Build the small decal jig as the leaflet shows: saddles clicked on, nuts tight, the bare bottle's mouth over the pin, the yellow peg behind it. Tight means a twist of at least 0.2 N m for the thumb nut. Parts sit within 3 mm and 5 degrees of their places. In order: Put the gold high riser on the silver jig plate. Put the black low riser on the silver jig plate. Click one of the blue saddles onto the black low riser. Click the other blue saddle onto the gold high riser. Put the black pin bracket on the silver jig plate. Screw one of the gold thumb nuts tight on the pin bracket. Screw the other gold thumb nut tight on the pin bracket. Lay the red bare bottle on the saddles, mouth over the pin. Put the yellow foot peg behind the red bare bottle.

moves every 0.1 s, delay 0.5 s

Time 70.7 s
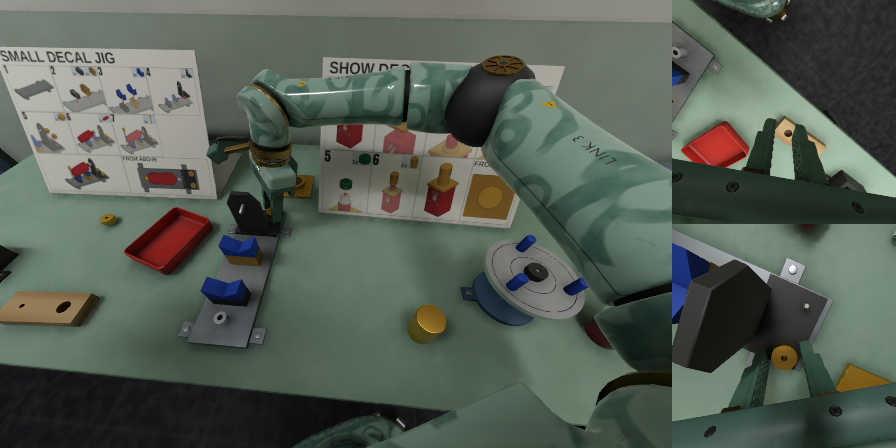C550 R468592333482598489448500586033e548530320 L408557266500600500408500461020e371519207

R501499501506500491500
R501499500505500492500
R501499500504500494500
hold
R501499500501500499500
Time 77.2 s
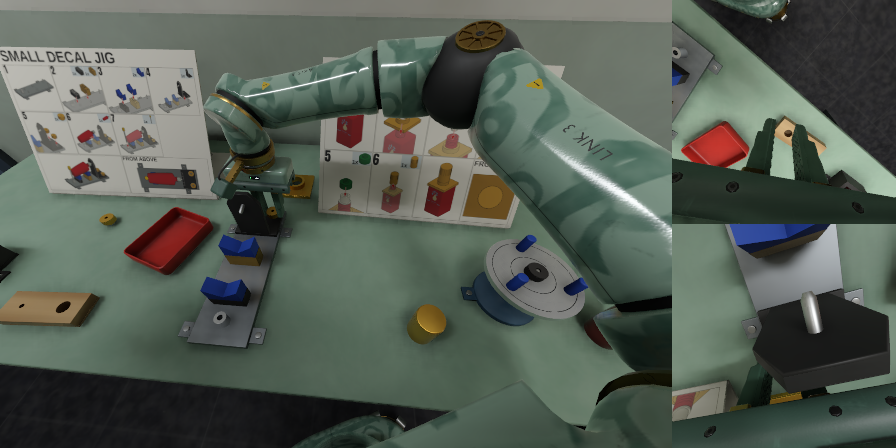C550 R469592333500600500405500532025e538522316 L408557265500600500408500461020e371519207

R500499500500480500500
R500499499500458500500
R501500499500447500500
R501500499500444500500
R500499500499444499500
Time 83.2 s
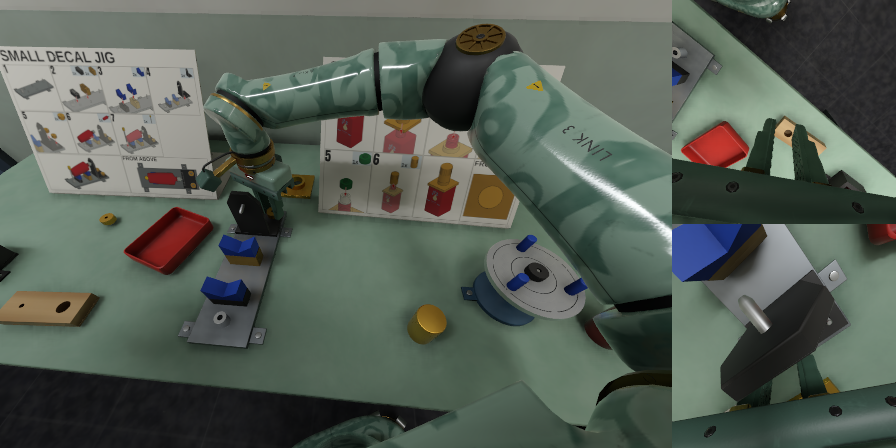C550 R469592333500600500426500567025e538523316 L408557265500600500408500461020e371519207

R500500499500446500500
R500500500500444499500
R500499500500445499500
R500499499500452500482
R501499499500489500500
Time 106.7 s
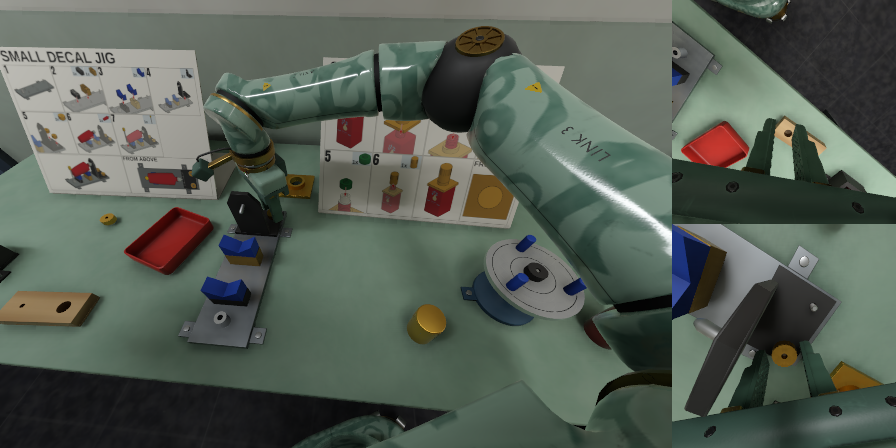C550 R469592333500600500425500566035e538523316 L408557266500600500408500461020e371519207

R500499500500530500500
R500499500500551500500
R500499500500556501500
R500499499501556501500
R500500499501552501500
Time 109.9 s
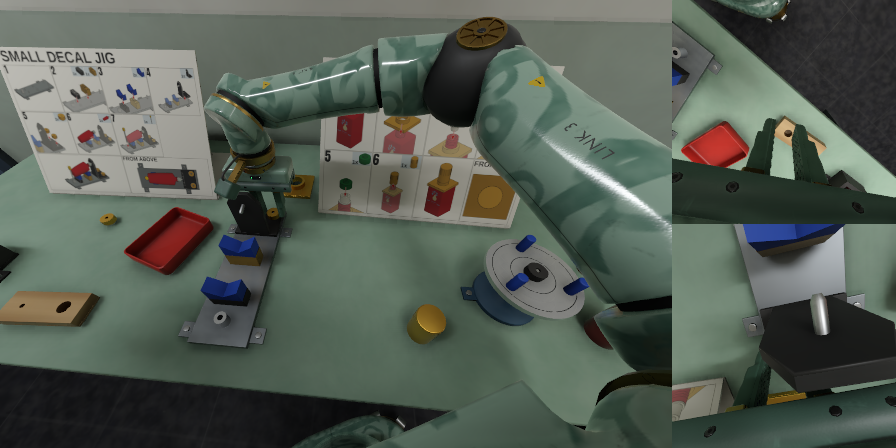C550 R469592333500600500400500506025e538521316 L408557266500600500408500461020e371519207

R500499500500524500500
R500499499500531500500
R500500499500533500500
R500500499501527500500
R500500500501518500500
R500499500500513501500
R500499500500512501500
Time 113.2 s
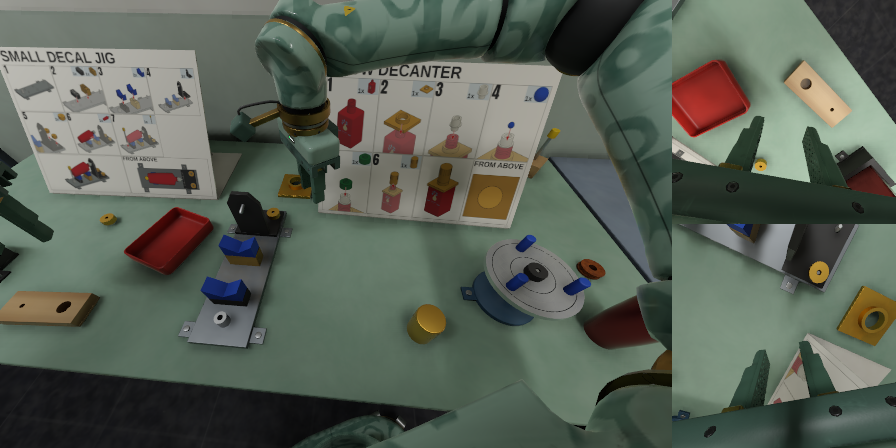C550 R498571327499600501447499585034e573507315 L391568301500600499413499450044e376521235

R560483487 L488517529501497501500
R557484487 L492512517
R551487488 L497504507
R543493489e530522476
R535499491e523527483
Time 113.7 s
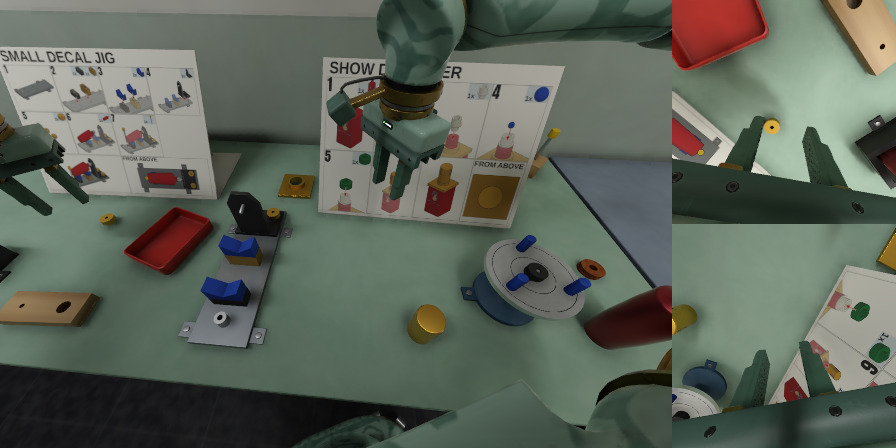C550 R530562321499600501447498585034e604506302 L379578327501600499418500443044e389527258

R522502495499501499500
R509501498
hold
hold
R501500500 L501508500
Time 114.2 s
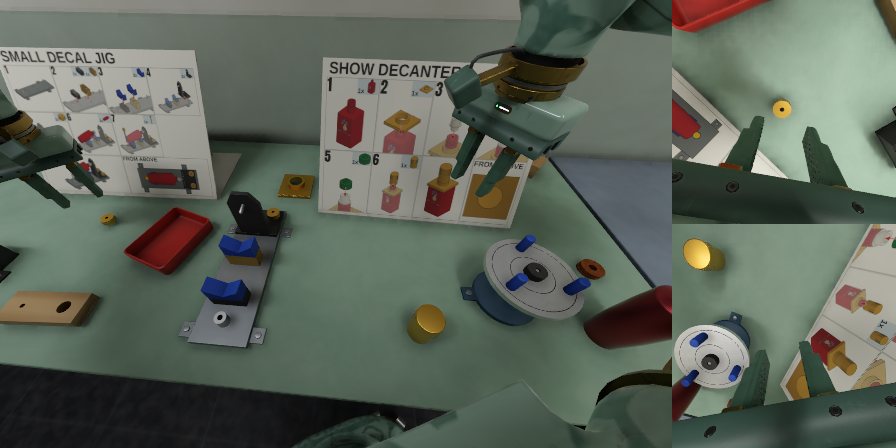C550 R556556315499600501447498585034e624516288 L377582333500600500419500442044e394530264

L502517500501500499500
L502523500
L501524499
L502522500
L501520499
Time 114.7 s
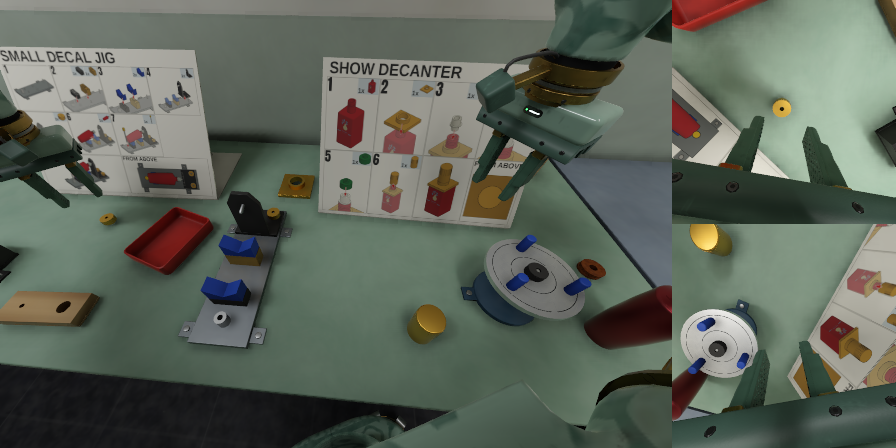C550 R560557314500600500448500585034e625518286 L377582333500600500419500442044e394530263

L500516500
L500512499
L501506500
hold
hold
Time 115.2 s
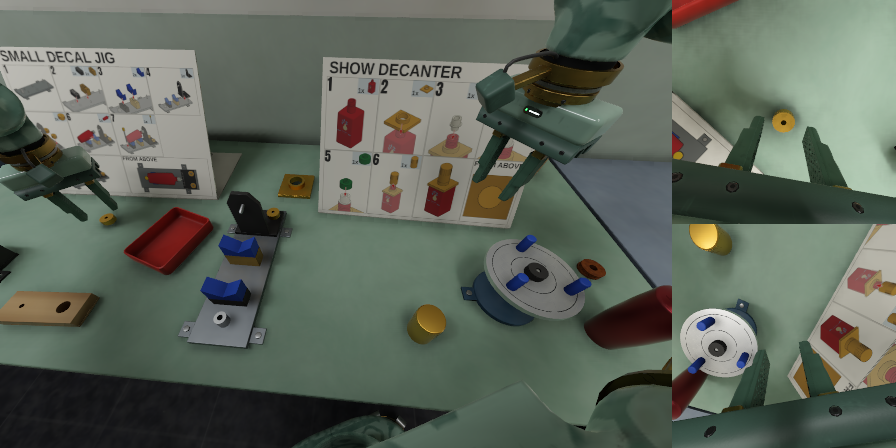C550 R560557314500600500448500585034e625518286 L377594333501600500419501442044e393536263

L500499499500500500460
L500499499500500500460
L500499499500500500464
hold
hold
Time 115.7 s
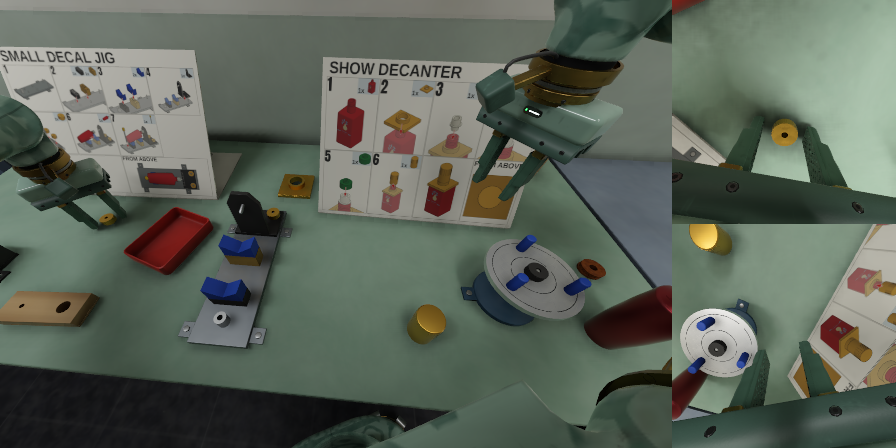C550 R560557314500600500448500585034e625518286 L377598333501600501419501442044e393538263

L500499500
hold
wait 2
L505485499e498489499
L513472500500499500500e497481497
L531470500500497500500
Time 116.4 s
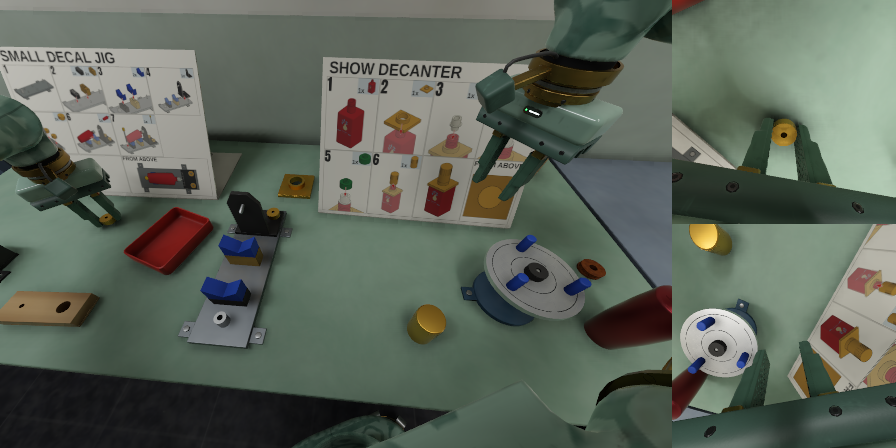C550 R560557314500600500448500585034e625518286 L377598333501600500419501442024e393538263

L547478500500496500500
L557484501500495500500
L560488500499495499500
L561490500499494499500
L562490501500494499500
L562491501500495499500
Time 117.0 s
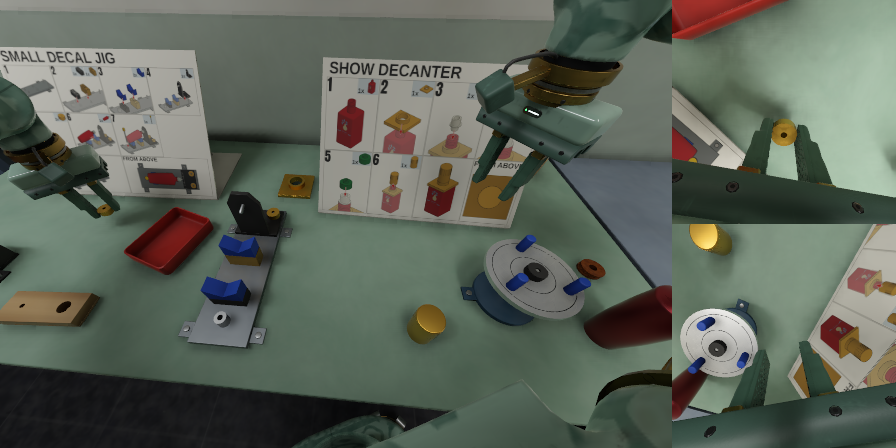C550 R560557314500600500448500585034e625518286 L386589333500600501420501440024e392531261

L561490501500495500500e522485514
L560491500500495500500e525484515
L559492500500495500500
L554498500500495499500
L547505501500496499500
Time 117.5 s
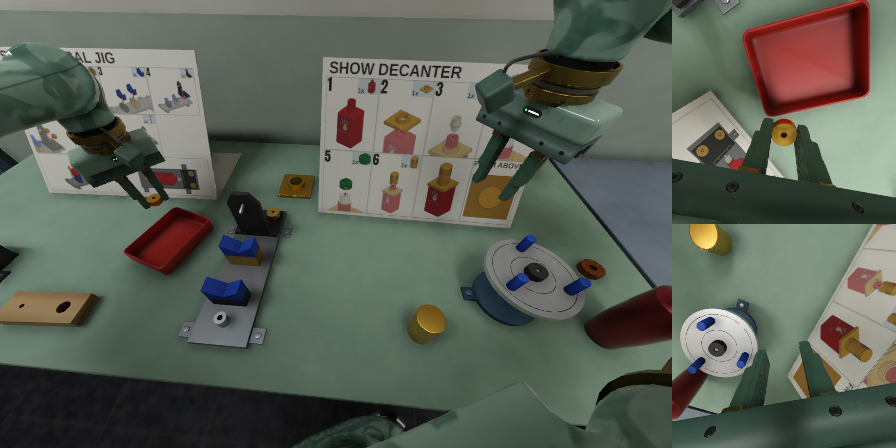C550 R560557314500600500448500585034e625518286 L418583334500600501427501432024e398525266

L533514500500497499500
L520520500501498500500
L509515500
hold
hold
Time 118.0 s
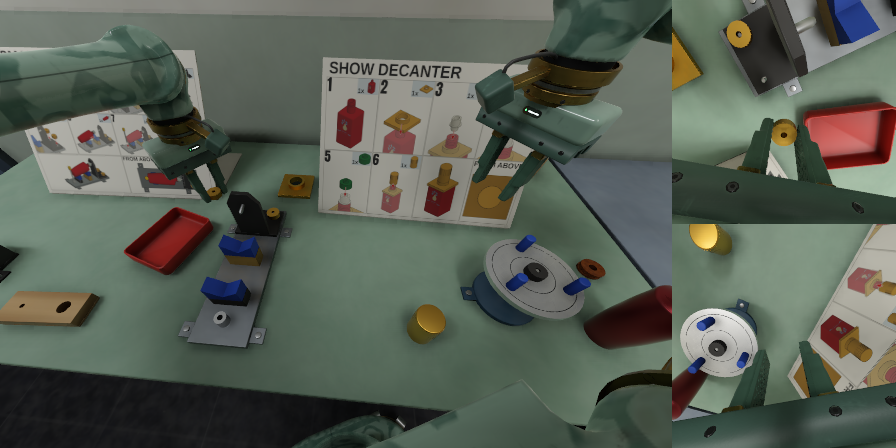C550 R560557314500600500448500585034e625518286 L447581335500600500433500425024e412520274

L500499499
hold
L500501499
L500503498
L499504498
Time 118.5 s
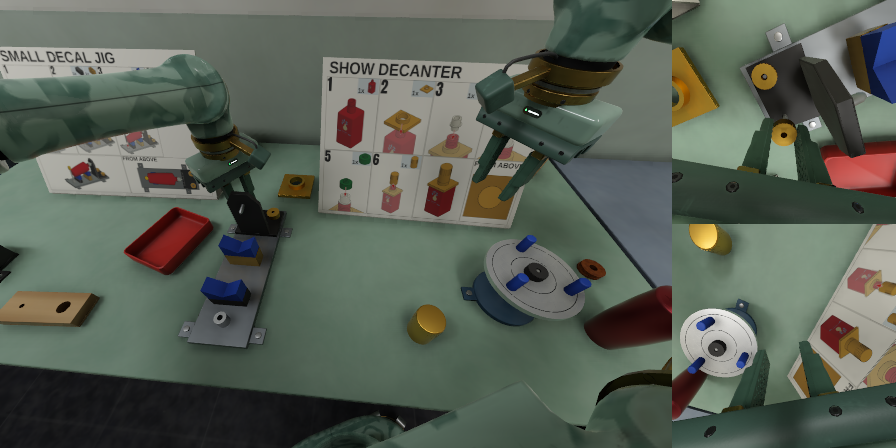C550 R560557314500600500448500585034e625518286 L455587335500600501435501424024e414523276

L499504499
L500504499
L501505499
L501505499
L500504500
L500504500
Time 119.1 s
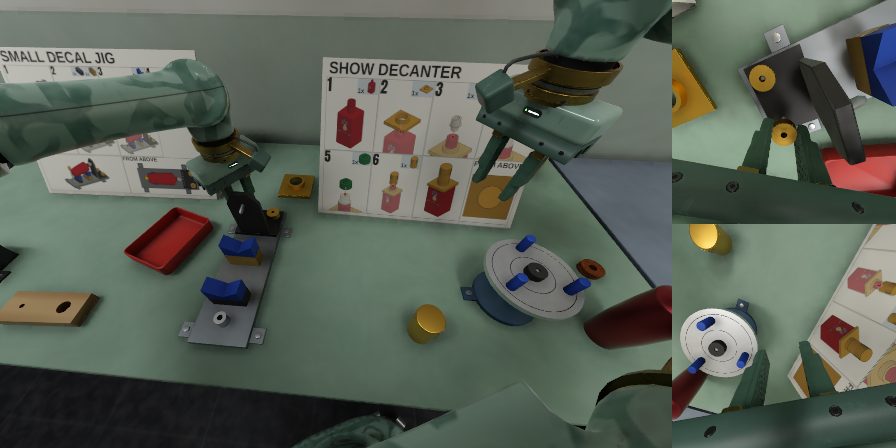C550 R560557314500600500448500585034e625518286 L455589334500600501435501424024e414524276

L500504499
L500505499
L500504499
L500502499
L500499499
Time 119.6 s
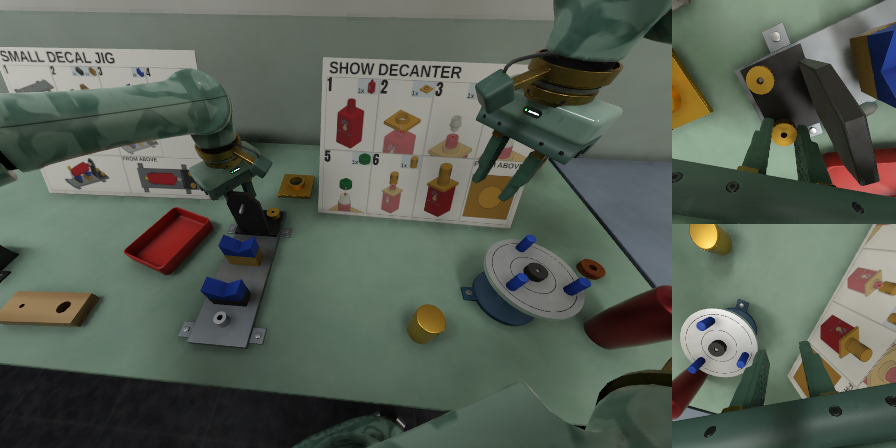C550 R560557314500600500448500585034e625518286 L455591334500600501435501424024e414525276

hold
hold
hold
hold
hold
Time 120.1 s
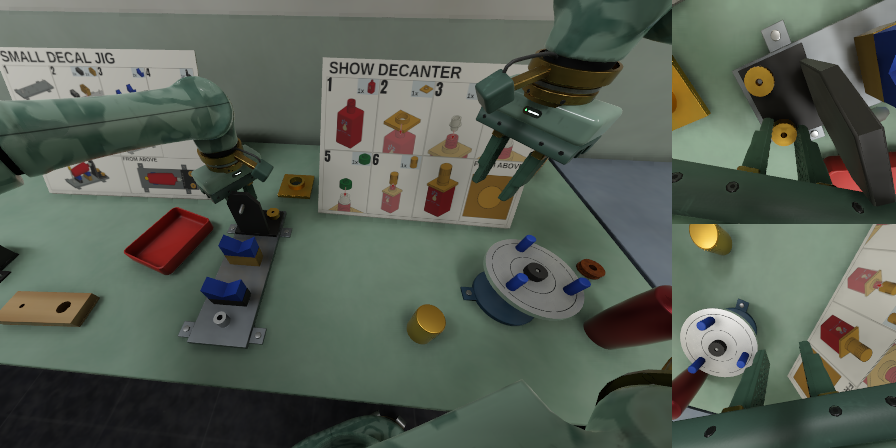C550 R560557314500600500448500585034e625518286 L455593334500600501435501424024e414526276

L500499499500522500500
L500499499500544500500
L500499499500554500500
L500499499500555500500
L500499499500555500500
L500499499500551501500
L500499499500533501500
L501499499500510500510
L501499499500480500500
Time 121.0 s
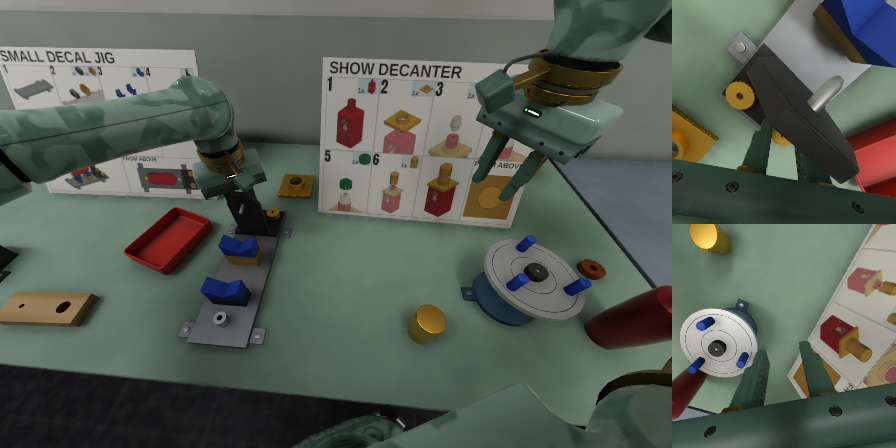C550 R560557314500600500448500585034e625518286 L455593334501600501403501474024e413531276

L500500499500457500500
L499500499500447500500
L499499499500445500500
L500498500500445500500
L500499500500452500483
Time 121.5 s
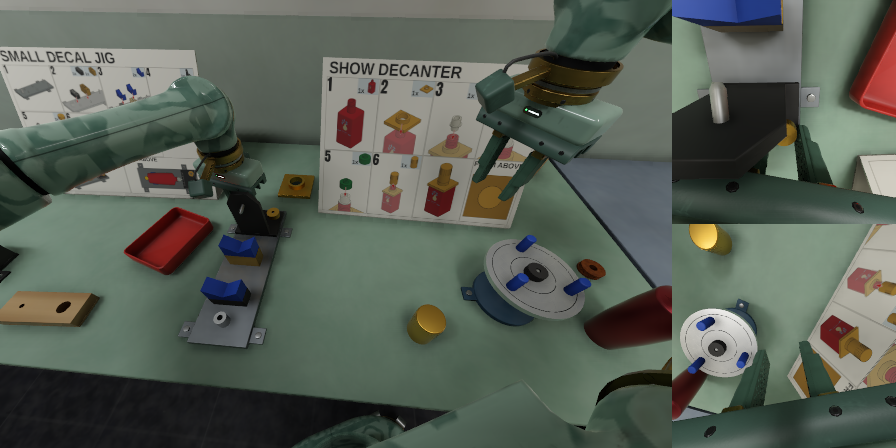C550 R560557314500600500448500585034e625518286 L455593335501600501404501528034e413534276

L500500499500490500500
L500499499500530500500
L500499499500551500500
L500499499500556500500
L500499499500556500492
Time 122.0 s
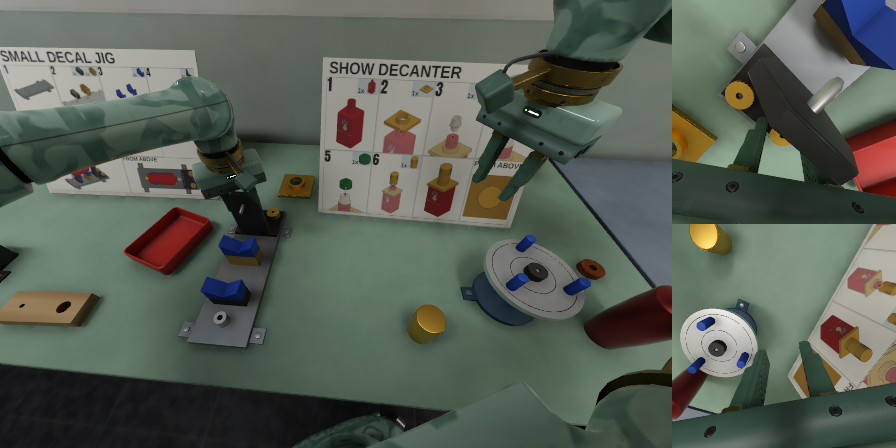C550 R560557314500600500448500585034e625518286 L455593334500600501421500438034e414527276

L500499499500552500500
L501499499500533500500
L501499499500509500510
L501499499500480500500
L500499499500457500500
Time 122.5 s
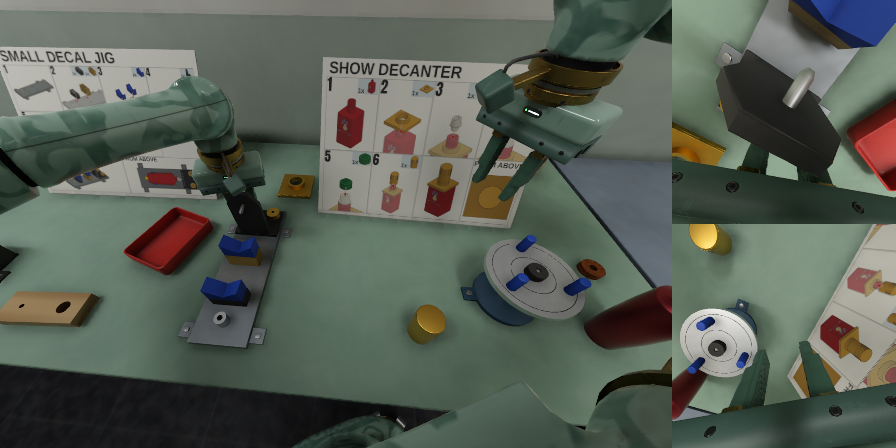C550 R560557314500600500448500585034e625518286 L455593334500600501400500494025e413534276

L499500499500447500500
L499499500500445500500e502482500
L500499500500445499500
L500499500500451500482
L500499499500489500500
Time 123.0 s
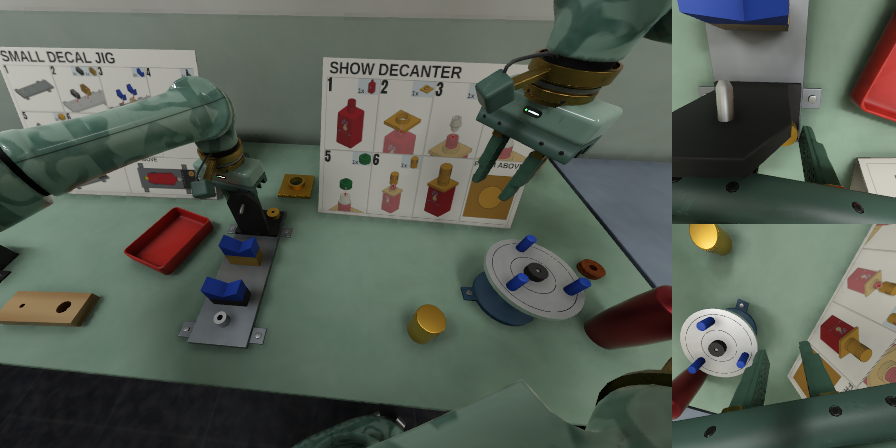C550 R560557314500600500448500585034e625518286 L455593335500600501401500513035e413534276

L501499499500530500500
L500499499500551500500
L500499499500555500500
L500499498500556500500
L501499498500552500500
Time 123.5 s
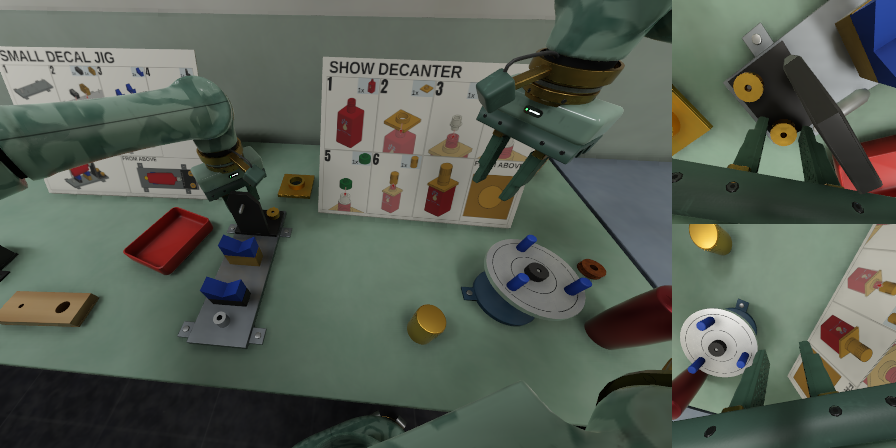C550 R560556314500600500448500585034e625518286 L455593334500600500428500430025e414527276

L501499498500533500500
L501499498500509500510
L500499498500480500500
L500499499500457500500
L500499500500446500500
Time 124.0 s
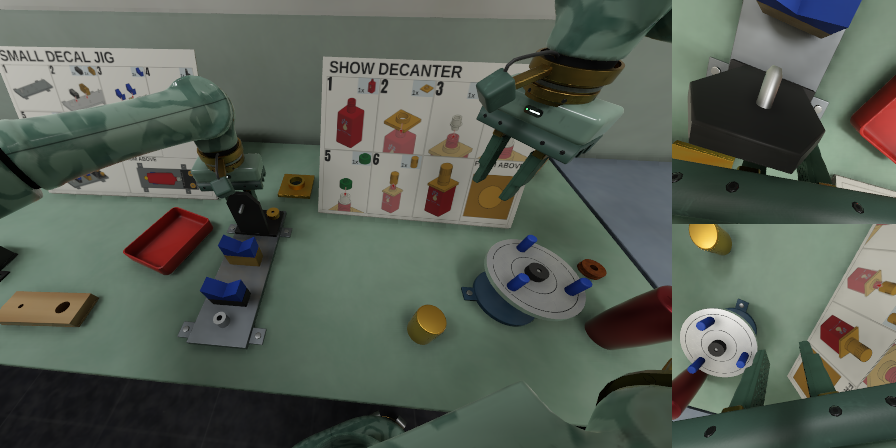C550 R560556314500600500448500585034e625518286 L455593334500600501401500514025e412534276

L500499500500445499500
L500499500500445499500
L499499500500452500482
L500499499500489500500
L500499499500530500500
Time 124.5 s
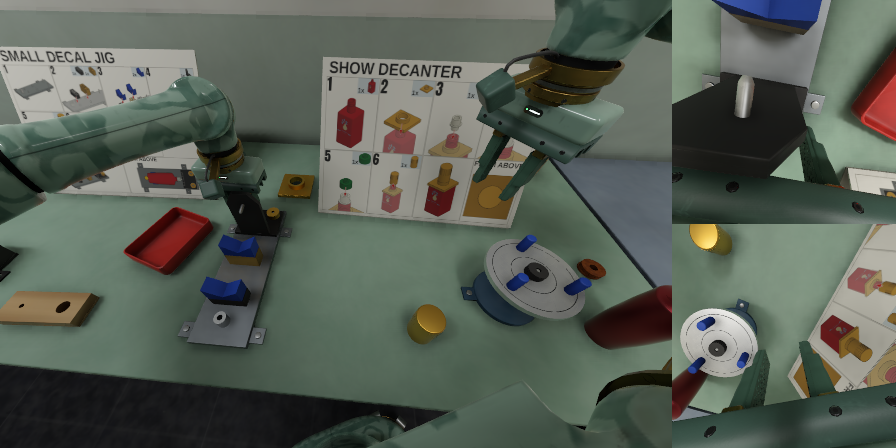C550 R560556314500600500448500585034e625518286 L455593334500600501400500493035e413532276

L500499499500552500500
L500499499500556500500
L500499499500555500500
L500499499500551500500
L501499499500533500500
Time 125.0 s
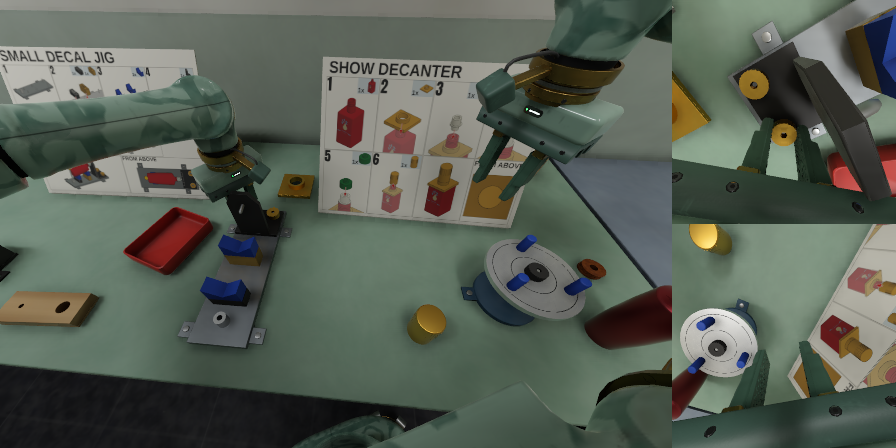C550 R560557314500600500448500585034e625518286 L455593334500600500421500439025e413529276

L501499499500509500510
L501499499500480500500e501491500
L500499499500458500500
L499499500500447500500
L500500499500445500500
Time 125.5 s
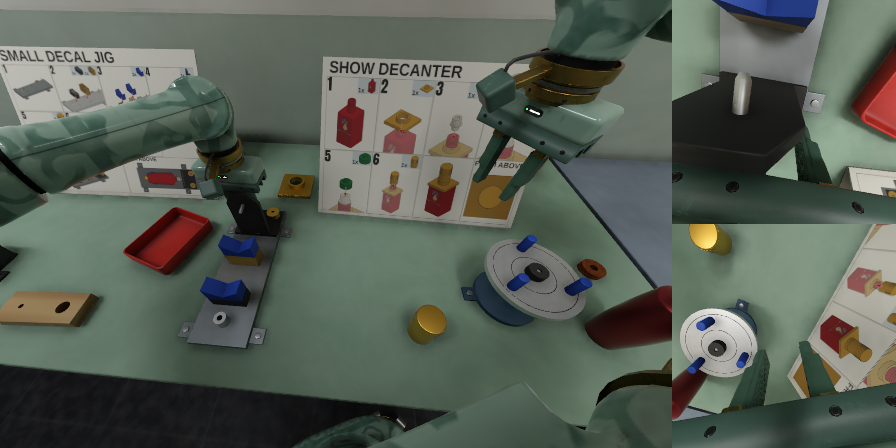C550 R560556314500600500448500585034e625518286 L455593334500600501404500528025e412536276

L500499500500444500500
L500499500500452499482
L500499499500489499500
L500499499500530500500
L500499499500551500500
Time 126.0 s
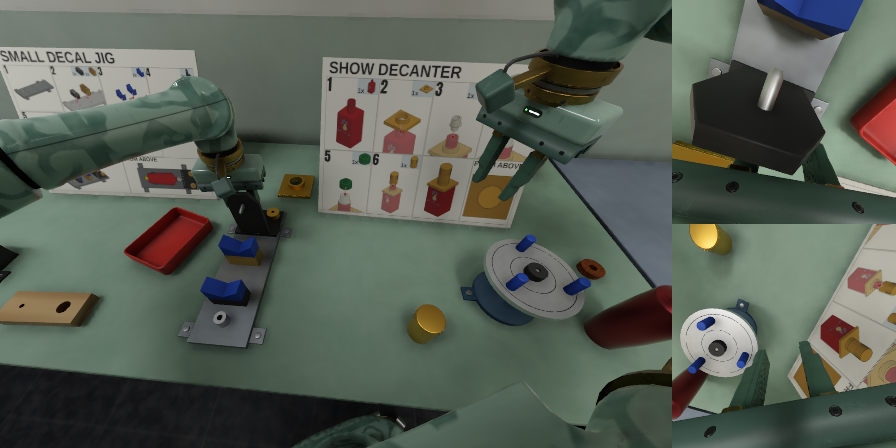C550 R560557314500600500448500585034e625518286 L455593334500600500404500473035e413530276

L500499499500555500500
L500499499500556500500
L500499499500552500500
L501499499500533500500
L501499499500513500500
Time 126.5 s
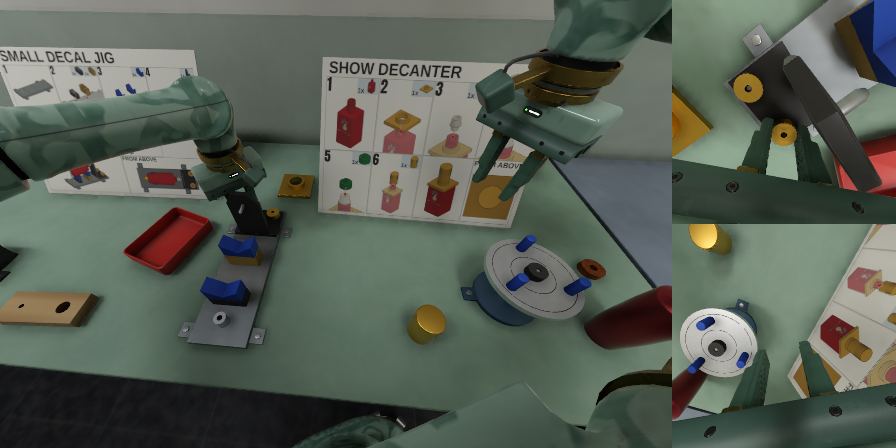C550 R560557314500600500448500585034e625518286 L455593334500600500411500455025e413530276

hold
hold
L500499499500478500510
L500499499500455500500
L500499499500445500500
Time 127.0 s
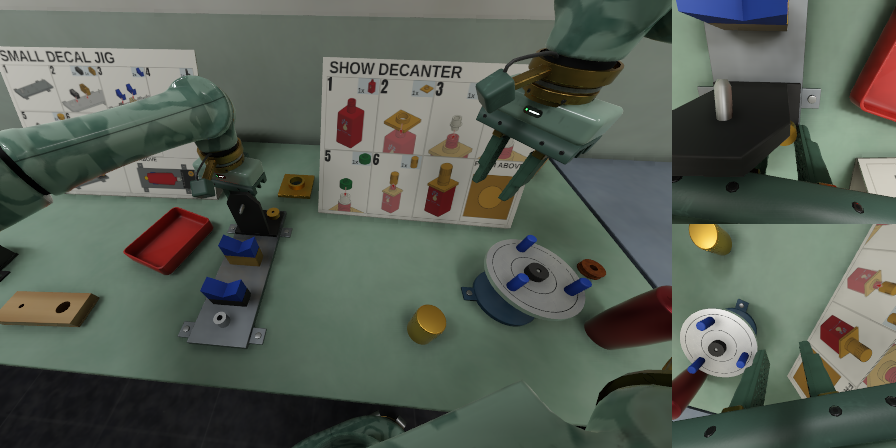C550 R560557314500600500448500585034e625518286 L455593334500600500405500533025e413536276

L500499499500445500500
L500499500500445500500
L500499500500452500482
L500499499501489500500
L500499499501530500500
